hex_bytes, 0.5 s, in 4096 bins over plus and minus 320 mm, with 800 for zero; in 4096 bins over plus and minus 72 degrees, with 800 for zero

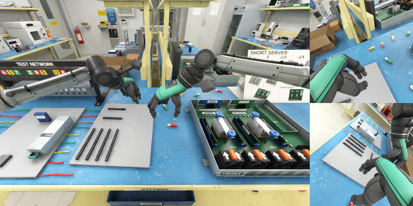R 38 301 319, 0 100 -1, -100 0 5, 65, tips 15 6 125, 24 87 125, 6 87 126, -10 40 66, -21 39 59. L -80 306 419, 33 94 1, 3 0 -100, 10, tips 15 -34 124, 24 -59 125, 6 -60 125, -10 -40 66, -21 -40 59. Base. Camera 432, 0 62 79, 100 0 0

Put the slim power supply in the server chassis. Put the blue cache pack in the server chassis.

80080080080080080051F800800800800800800800800800800800800800800800800800800800800800E548008008008008008008008008008008008008008008007E0BA27F9
